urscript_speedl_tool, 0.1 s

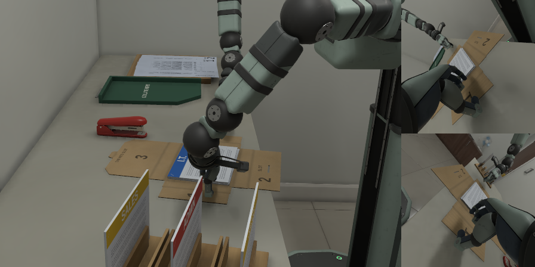R 97 549 1365, -2 99 -10, -16 -10 -98, 29, tips 13 10 91, 13 68 92, 5 37 62, -9 34 56. L 39 549 1012, 1 99 10, -16 10 -98, 30, tips 13 -10 91, 13 -68 91, 5 -37 63, -8 -34 56. Base. Camera 579, 1 38 92, 100 -3 0

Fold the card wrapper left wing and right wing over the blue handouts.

speedl(in_tool([-0.003, -0.023, 0.062, 0.00, 0.00, 0.00]), a=5) # right
rq_move(162) # right
set_thumb([0.000, 0.000, 0.000]) # right
set_index([0.000, 0.000, 0.000]) # right
set_middle([0.000, 0.000, 0.000]) # right
set_ring([0.000, 0.000, 0.000]) # right
speedl(in_tool([-0.002, 0.004, 0.057, 0.00, 0.00, 0.00]), a=5) # left
rq_move(159) # left
set_thumb([0.000, 0.000, 0.000]) # left
set_index([0.000, 0.000, 0.000]) # left
set_middle([0.000, 0.000, 0.000]) # left
set_ring([0.000, 0.000, 0.000]) # left
set_base([0.000, 0.000, 0.00])
